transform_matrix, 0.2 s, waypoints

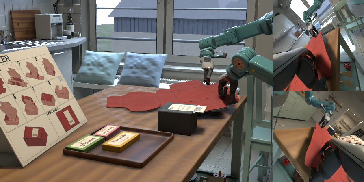R 423 -156 888, 5 12 -99, 28 95 13, 32, tips 15 10 111, 17 70 105, 7 44 67. L 427 149 890, 4 -12 -99, -25 96 -13, 32, tips 14 -10 112, 17 -70 106, 7 -44 66. Base. Camera 873 1628 1253, -6 -98 -21, -100 7 0
right matrix: -0.960 0.276 0.046 0.423 0.280 0.953 0.119 -0.156 -0.011 0.127 -0.992 0.888; gripper: 0.032; thumb: 0.015 0.010 0.111; index: 0.017 0.070 0.105; middle: 0.007 0.044 0.067
left matrix: -0.968 -0.248 0.041 0.427 -0.251 0.960 -0.121 0.149 -0.009 -0.128 -0.992 0.890; gripper: 0.032; thumb: 0.014 -0.010 0.112; index: 0.017 -0.070 0.106; middle: 0.007 -0.044 0.066
base: 0.000 0.000 0.000

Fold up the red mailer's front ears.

right matrix: -0.961 0.273 0.043 0.422 0.276 0.952 0.130 -0.128 -0.006 0.137 -0.991 0.907; gripper: 0.020; thumb: 0.016 0.022 0.107; index: 0.017 0.069 0.106; middle: 0.006 0.045 0.065
left matrix: -0.982 -0.185 0.028 0.424 -0.187 0.973 -0.136 0.122 -0.002 -0.139 -0.990 0.907; gripper: 0.022; thumb: 0.016 -0.021 0.107; index: 0.017 -0.070 0.107; middle: 0.007 -0.044 0.065
base: 0.000 -0.001 0.001
